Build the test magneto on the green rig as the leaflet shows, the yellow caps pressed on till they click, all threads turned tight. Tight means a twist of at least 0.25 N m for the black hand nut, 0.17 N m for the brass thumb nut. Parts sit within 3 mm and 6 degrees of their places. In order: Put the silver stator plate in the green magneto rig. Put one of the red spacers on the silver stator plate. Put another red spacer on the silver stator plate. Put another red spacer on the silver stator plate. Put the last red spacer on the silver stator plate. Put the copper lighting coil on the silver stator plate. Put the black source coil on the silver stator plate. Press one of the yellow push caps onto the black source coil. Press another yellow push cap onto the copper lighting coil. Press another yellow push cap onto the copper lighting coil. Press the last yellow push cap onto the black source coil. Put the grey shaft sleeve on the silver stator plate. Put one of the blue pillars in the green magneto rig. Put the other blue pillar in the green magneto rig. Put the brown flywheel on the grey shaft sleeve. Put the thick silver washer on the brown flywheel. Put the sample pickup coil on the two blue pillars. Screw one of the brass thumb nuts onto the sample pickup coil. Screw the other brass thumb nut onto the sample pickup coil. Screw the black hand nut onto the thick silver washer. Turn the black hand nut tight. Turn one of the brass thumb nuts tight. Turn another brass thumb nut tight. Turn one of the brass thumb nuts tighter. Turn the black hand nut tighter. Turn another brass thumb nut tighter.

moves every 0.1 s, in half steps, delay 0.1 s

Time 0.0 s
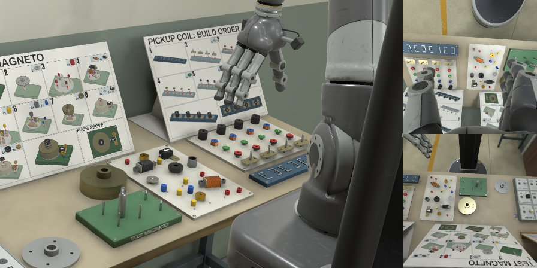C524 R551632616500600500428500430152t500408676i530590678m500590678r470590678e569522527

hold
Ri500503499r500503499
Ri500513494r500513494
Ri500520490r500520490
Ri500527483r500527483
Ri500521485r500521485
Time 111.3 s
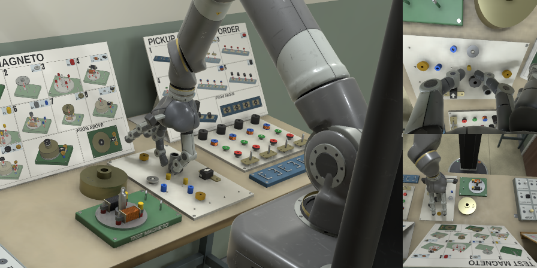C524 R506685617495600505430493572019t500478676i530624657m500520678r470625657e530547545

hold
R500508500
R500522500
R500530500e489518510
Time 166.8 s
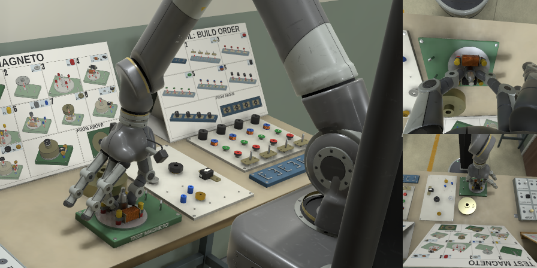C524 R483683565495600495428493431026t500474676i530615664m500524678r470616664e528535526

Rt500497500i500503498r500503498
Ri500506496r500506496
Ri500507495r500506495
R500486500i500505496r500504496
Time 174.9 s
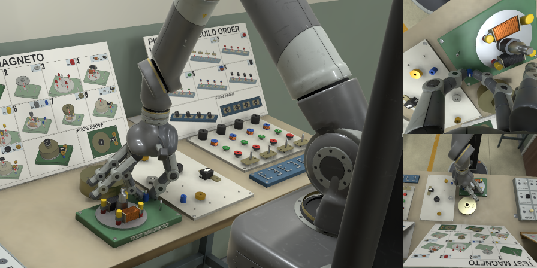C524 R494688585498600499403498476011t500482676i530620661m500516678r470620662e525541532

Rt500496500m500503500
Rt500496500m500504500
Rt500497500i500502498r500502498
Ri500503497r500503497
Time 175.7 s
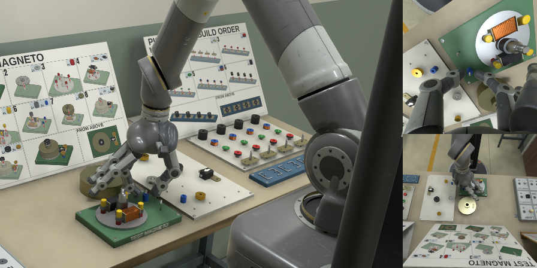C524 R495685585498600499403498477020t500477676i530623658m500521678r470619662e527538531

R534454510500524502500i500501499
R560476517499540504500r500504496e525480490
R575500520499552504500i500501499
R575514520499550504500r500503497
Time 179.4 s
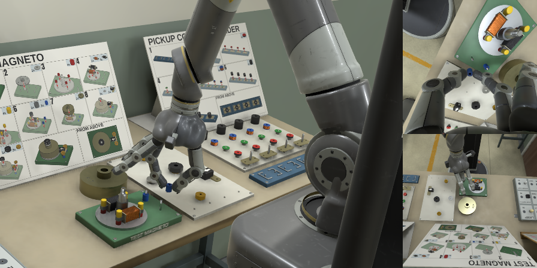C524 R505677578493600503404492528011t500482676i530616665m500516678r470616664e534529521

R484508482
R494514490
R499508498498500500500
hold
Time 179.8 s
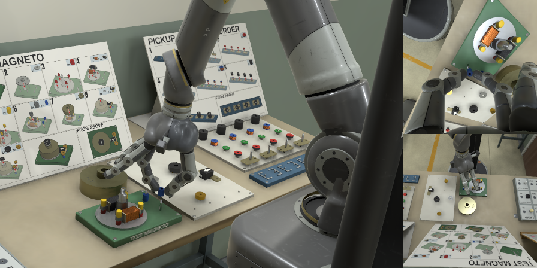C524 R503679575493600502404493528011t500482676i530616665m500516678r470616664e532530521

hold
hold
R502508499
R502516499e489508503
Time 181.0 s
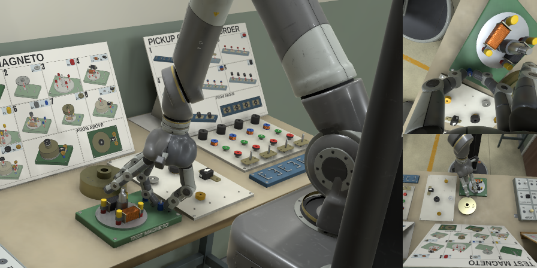C524 R504688575493600502404493528011t500482676i530616665m500516678r470616664e528535526

hold
Ri500503498m500498500
Rt500501500i500501499m500499500
Rt500499500i500499500m500501500
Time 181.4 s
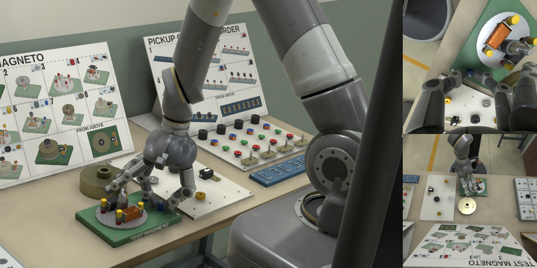C524 R504688575493600502404493528011t500482676i530617664m500517678r470616664e528535526

Rt500497500i500499501m500502500
Rt500496500m500503500
Rt500496500m500503500
hold
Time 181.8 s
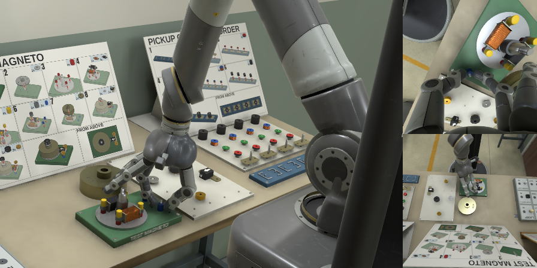C524 R503688575493600502404493528018t500479676i530616664m500520678r470616664e528535526

Rt500497500
R500496500
R500482500t500497501
R500466500t500499500i500503497r500503498
R502458499i500506495r500506496
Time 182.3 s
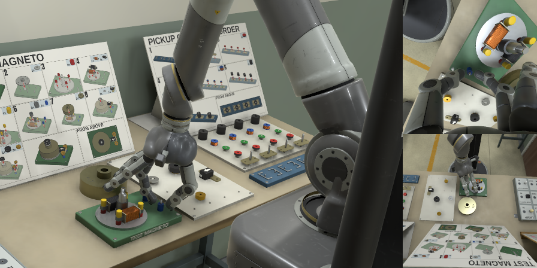C524 R503684575493600502404493528021t500476676i530616664m500520678r470617663e530533523

R502462500r500507495
R500478500i500508493r500504496
Rr500502498
Rr500503497
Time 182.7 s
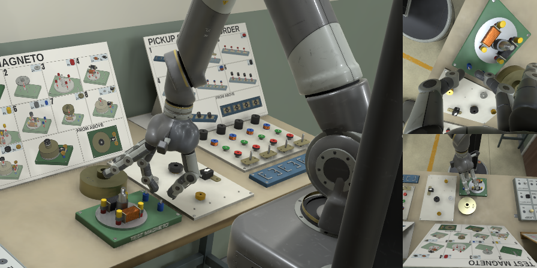C524 R504679575493600502404493528021t500477676i530622660m500520678r470621661e532530520

Ri500504497r500503497
Rm500501500r500504496
Rt500490504i500498501m500510503r500499500
Rt500468508i500486511m500532506r500493506
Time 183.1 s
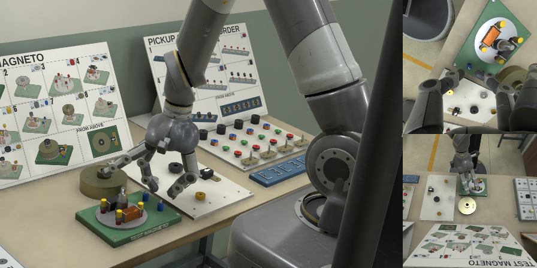C524 R504679575493600502404493528025t500475676i530623658m500523679r470619662e532530520

Rt500445504i500474517m500550504r500483511
Rt500445498i500472517m500550499r500476513
Rt500458492i500480510m500535494
Rt500478493m500522494r500488505
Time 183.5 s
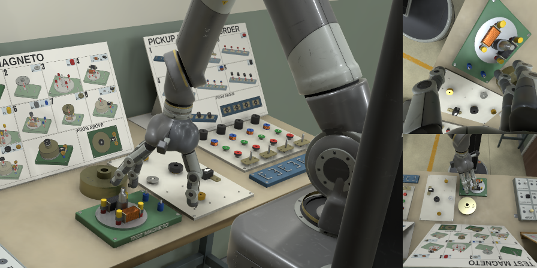C524 R504679575493600502404493528139t500417680i530594677m500579682r470595676e532530520

Rt500490496r500495502
hold
R498498501t500502499i500495500m500497499r500495500
R493488504500498500500t500511499i500487500m500488499r500487500
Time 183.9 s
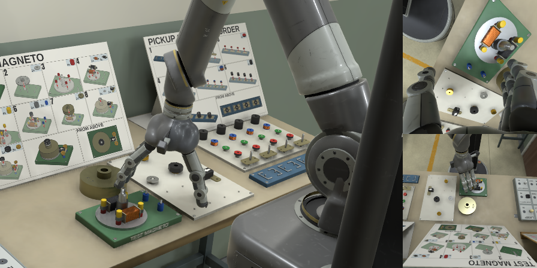C524 R503679575493600502404493528152t500409676i530589678m500589678r470589678e532530520

R485478511500496498500i500488500m500489500r500488500
R467484525500492498500t500507500i500498500m500498500r500498500
R445496540499488498500t500505502i500498501m500498501r500498501
R427506556499484496500t500498500i500497500m500497500r500497500
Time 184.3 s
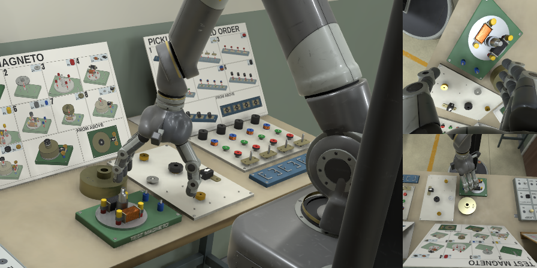C524 R496676580494600501403494523137t500420677i530580678m500580679r470580678e529532521

R414506564499482494500t500501499
R410506565499480496500t500502498m500497499e443560531
R414508565501480496500t500507501i500498500m500498500r500498500
R427510556501484496500t500517503i500492502m500492502r500492502
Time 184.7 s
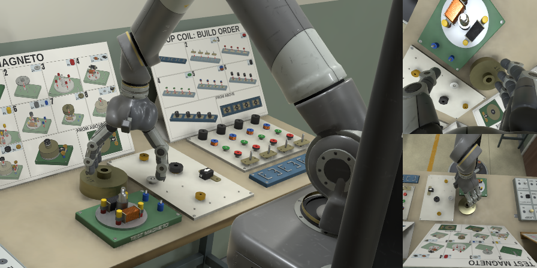C524 R477678595499600500400499508130t500422676i530575678m500575678r470575678e516545528

R442512543500488498500t500501500i500499500m500499500r500499500
R464518528502492500500t500496498i500502499m500502499r500502499
R484522515
R495514505t500496499
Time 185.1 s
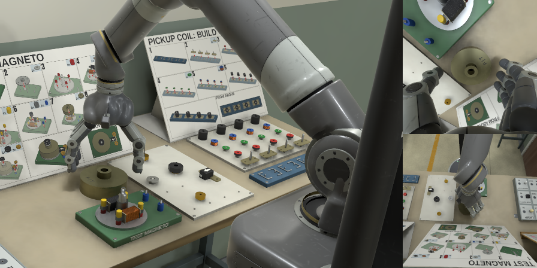C524 R469681601501600500400501502127t500424676i530574678m500575678r470575678e511554533

hold
R500500498
hold
R500502500
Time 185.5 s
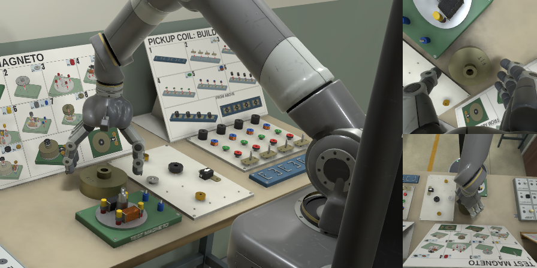C524 R468682601500600500400500502130t500422676i530575678m500575678r470575678e511555534

R500512500
R500526500
R500534500
R500534500
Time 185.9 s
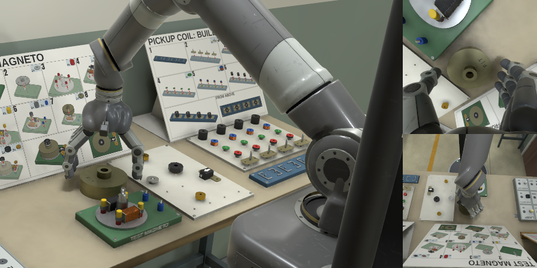C524 R468687601500600500400500502130t500422676i530575678m500575678r470575678e510557535

R502528500
R502520500
hold
R500502500
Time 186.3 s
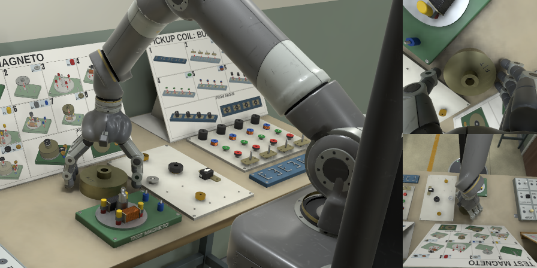C524 R468691601500600500400500502130t500422676i530575678m500575678r470575678e509560536

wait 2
Rt500507500i500495500m500494500r500495500
hold
Ri500495500m500494500r500495500
Rt500502500i500494500m500494500r500495500
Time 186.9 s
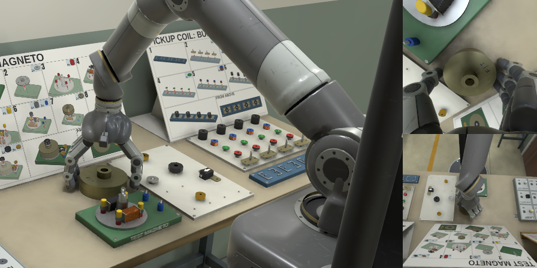C524 R468691601500600500400500502117t500428676i530570678m500569678r470570678e509559536

Ri500494500m500494500r500495500
Rt500502500i500494500m500494500r500494500
Rt500503500i500494500m500494500r500494500
Rt500504500i500494500m500499500r500494500
Rt500504500i500494500r500494500
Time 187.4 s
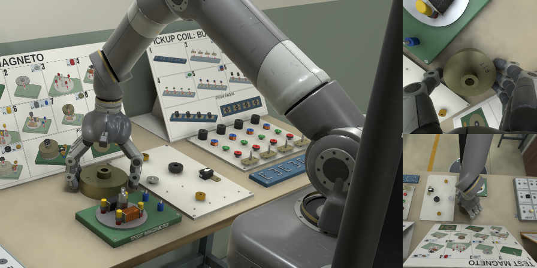C524 R468691601500600500400500502110t500430676i530562678m500564678r470563678e509560536

Rt500505500i500494500r500494500
Rt500505500i500494500r500494500
Rt500499500i500494500r500494500
Rt500503500i500498500m500497500r500498500
Rt500510501i500496501m500494501r500496501
Rt500517501i500493500m500491501r500494500
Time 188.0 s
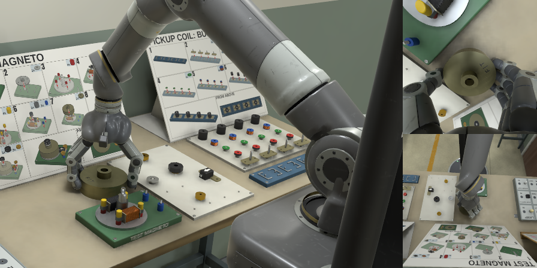C524 R468691601500600500400500502106t500435676i530556678m500564678r470557678e509560536

Rt500517500i500492500m500491501r500492500
Rt500518500i500490500m500489501r500490500
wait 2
Rm500489500
R500496500
R500490500
R500478500
R500462500
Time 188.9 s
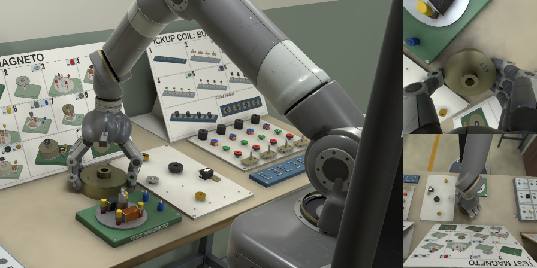C524 R468691601500600500400500502105t500435676i530556678m500563678r470556678e510559536

R501446496
R504428491
R510418476
R518418453
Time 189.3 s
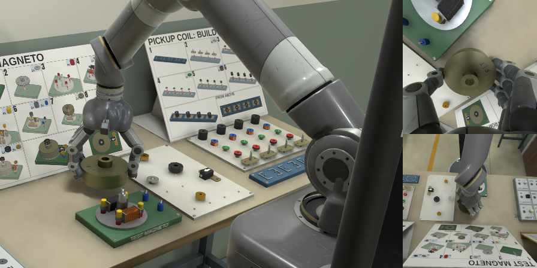C524 R469679600500600501400500502105t500435676i530556678m500563678r470556678e514550531

R525432430e529436441
R531450415e530438437
R535466408e533444440
R535474408
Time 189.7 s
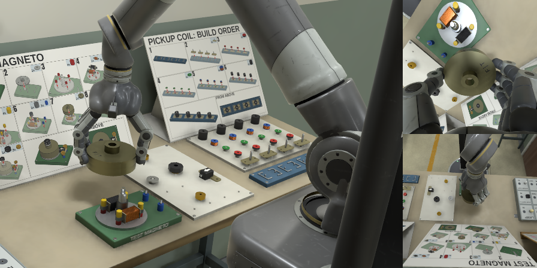C524 R475667584499600501400499502105t500435676i530556678m500563678r470556678e521535518

R533480415
R528486427
R521498447
R511510472
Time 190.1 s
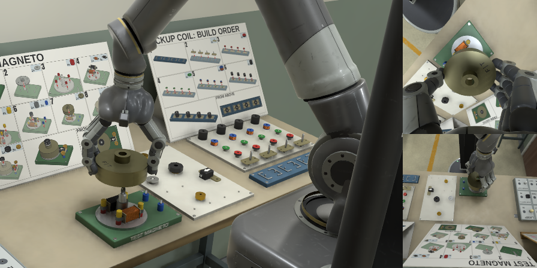C524 R482664567499600501400499502105t500435676i530556678m500563678r470556678e528528509

R505514489
hold
R500496498
hold
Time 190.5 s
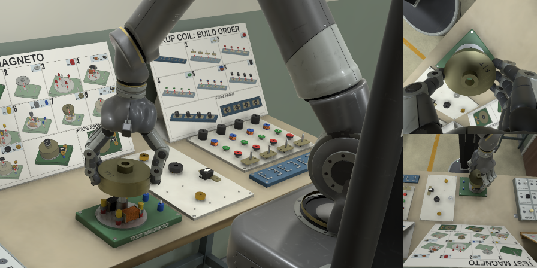C524 R483667564500600501400500502105t500435676i530556678m500563678r470556678e528528509

hold
R500512500
R500528498
R500536498
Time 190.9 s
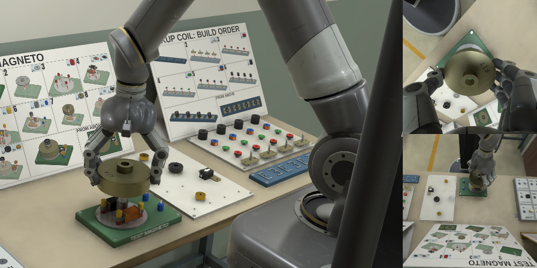C524 R483669564500600500400500502105t500435676i530556678m500563678r470556678e526530510

R500532500
R502526499
R502520499
R502522500
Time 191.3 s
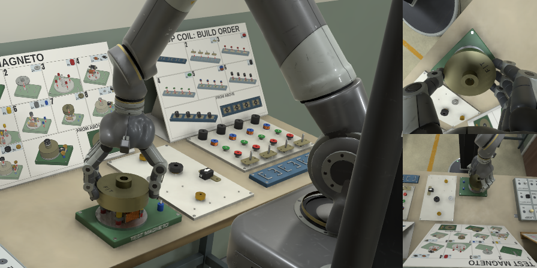C524 R482677564500600500400500502105t500435676i530556678m500563678r470556678e522533513

R500524500
R500522500
R502518499
R500508498
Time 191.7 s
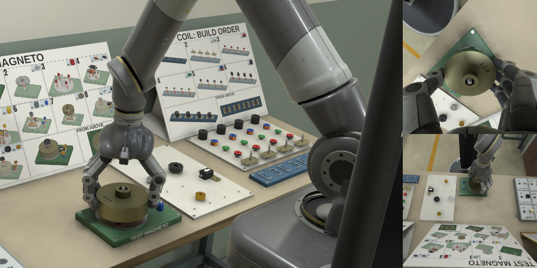C524 R483683564500600500400500502105t500435676i530556678m500563678r470556678e519536515

hold
hold
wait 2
R502500500t500509500i500495500m500495500r500495500
Rt500501500i500500501m500500501r500500501
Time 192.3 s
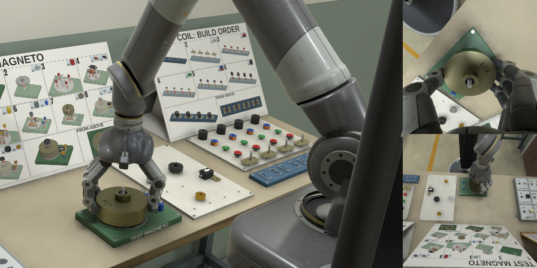C524 R482684564500600500400500502106t500434676i530556678m500564678r470556678e519537516

Rt500499500i500502500m500501500r500502500
Rt500497500i500503500m500502500r500503500
Rt500496500i500503500m500503500r500503500
Rt500493500i500511500m500508500r500510500
Rt500492500i500514500m500510500r500513500
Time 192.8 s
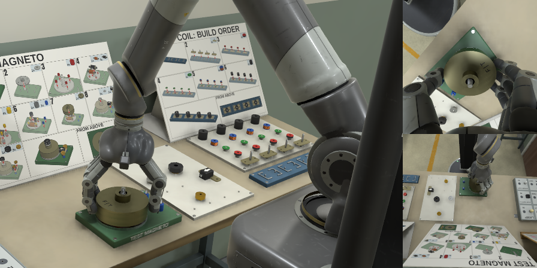C524 R483684564500600500400500502116t500430676i530562679m500569678r470562679e519536516

Rt500495500m500505500r500510499
Ri500505499m500500499
Rm500498500
Rm500499500r500501500
hold
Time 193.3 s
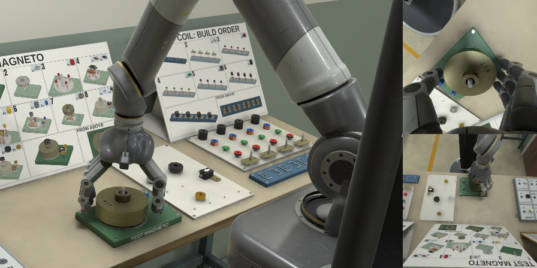C524 R483684564500600500400500502124t500425676i530573678m500573678r470572678e519536516

R500488500
R500472500
R500460498e513482479
R500458500
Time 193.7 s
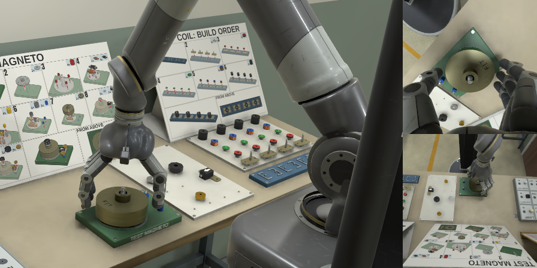C524 R483679564500600501400500502124t500425676i530573678m500573678r470573678e521534513

R500470500
R500486502
hold
hold
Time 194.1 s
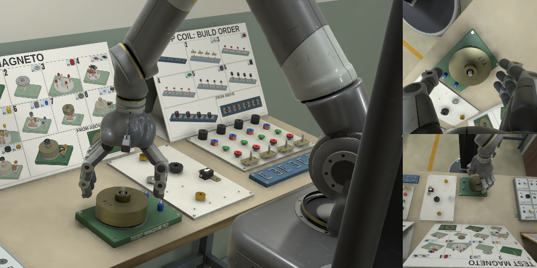C524 R483675564500600500400500502124t500425676i530573678m500573678r470573678e523532512

hold
Rt500499500i500503500m500501500r500503500
Rt500495501i500511498m500505501r500515498
Rt500490502i500532492m500512501r500534490
Rt500487501i500543484m500515500r500537487
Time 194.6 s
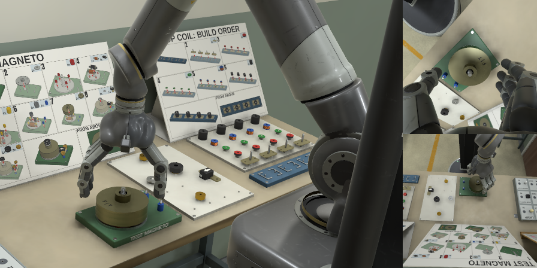C524 R483675564500600500400500502136t500420677i530587676m500579679r470590676e523532512

Rt500488499i500533484m500511499r500534482
Rt500493499i500516489
Rt500496499i500507494r500510492
Ri500509492
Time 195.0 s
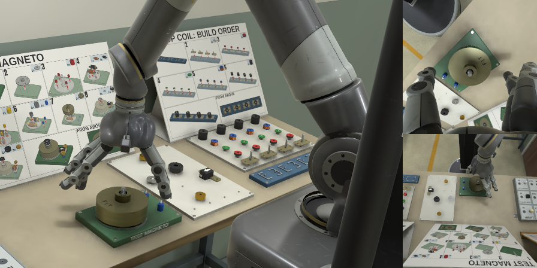C524 R483675564500600500400500502152t500408676i530618663m500590678r470623658e523532512

hold
R503494505t500508500i500503497m500491500
R505484514t500512500i500502498m500488500
R510486535t500511499m500489499
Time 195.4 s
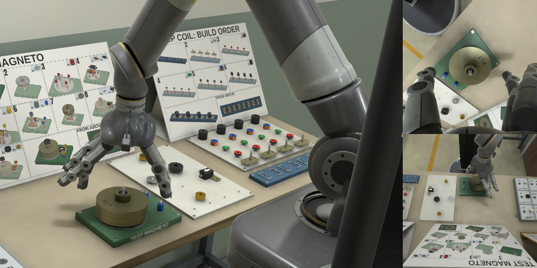C524 R483673565500600501400500502143t500415677i530622660m500581679r470624657e524532512

R518504560500500502500t500509499m500489500
R526522587t500507499m500488500
R534530605500500502500t500507500m500488500
R536532614t500507500m500488500
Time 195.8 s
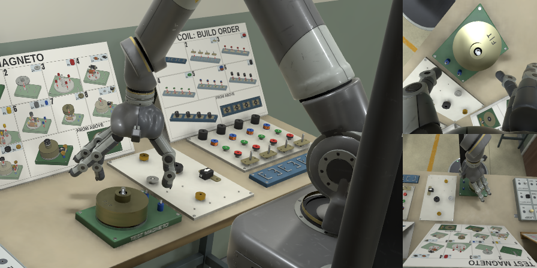C524 R488677583499600500400499502119t500425676i530622660m500567678r470624657e523537523

R536534616499500504500t500507500m500488500
R534534607t500508500m500488500e505548573
R530530590501502504500t500508500m500488500e504542559
R520528562t500509500m500488496
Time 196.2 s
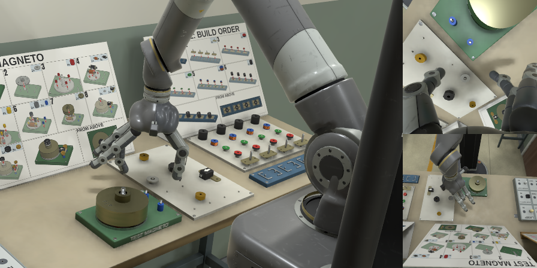C524 R495684606497600499400497502096t500433676i530622660m500552678r470624657e524547540

R510528533t500510500m500488491
R503524513t500510499m500487483
Rt500510499m500488486
Rt500509500m500490492
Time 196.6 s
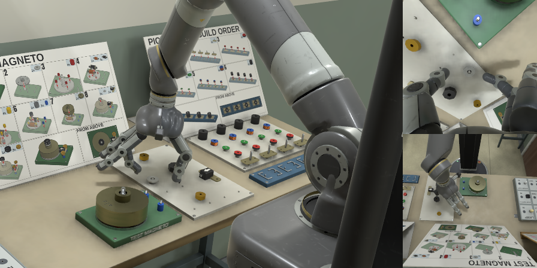C524 R497689611497600499400497502067t500444676i530622660m500534662r470624657e524551544

Rt500511494m500497498
Rt500512489m500496500
R500500500t500512485m500498500
Rt500513487
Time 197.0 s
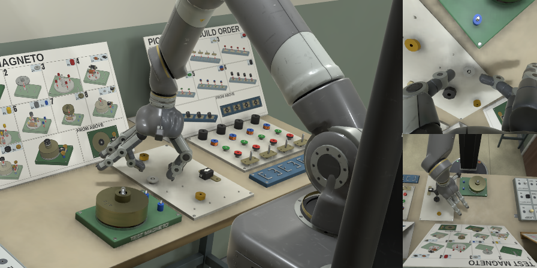C524 R497689611496600500400496502046t500460666i530622659m500529660r470624657e524551544

Rt500510492
Rt500503502i500502498m500496499
Rt500501504i500499500m500487495r500495504
Rt500498500i500503497m500501500r500501500
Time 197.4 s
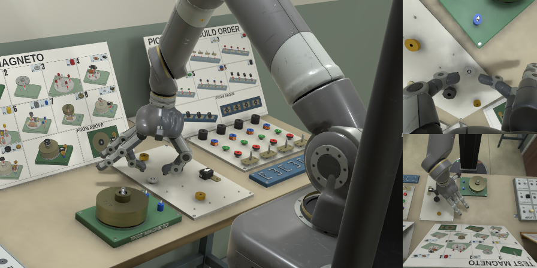C524 R497689611496600500400496502033t500467661i530620661m500524659r470623658e524551544

Rt500501497m500504501
Rt500503497i500508493
Ri500505496
Ri500504496
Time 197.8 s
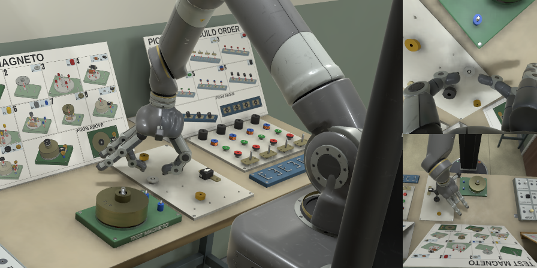C524 R497689611496600500400496502035t500469658i530624658m500527659r470625657e524551544

Ri500501499
R500502500
R500514500500498500500
R500524502
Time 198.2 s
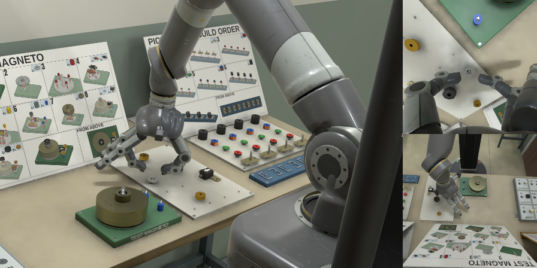C524 R497690611496600500400496502034t500470658i530625656m500527660r470625657e524552544

R500526502
R500520500
R500510500
hold
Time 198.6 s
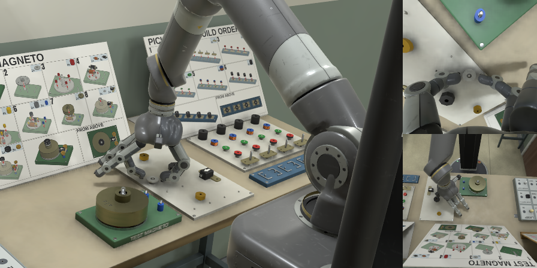C524 R497694611497600500400497501034t500470658i530625657m500527660r470625657e523554546

hold
R500500498
Rt500505500m500496500
hold
Rm500496500
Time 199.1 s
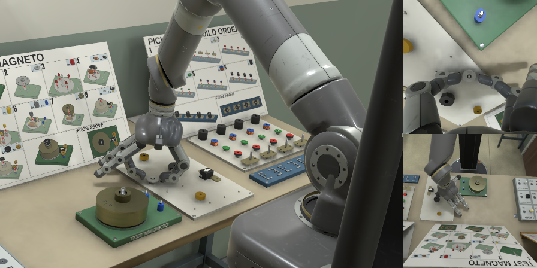C524 R497694611496600500400496501028t500473658i530625657m500525660r470625657e523554546

Rt500503500m500496500
Rt500503500m500496500
Rt500503500m500496501
Rt500499500m500500501
Rt500500499i500497503m500498499r500496503
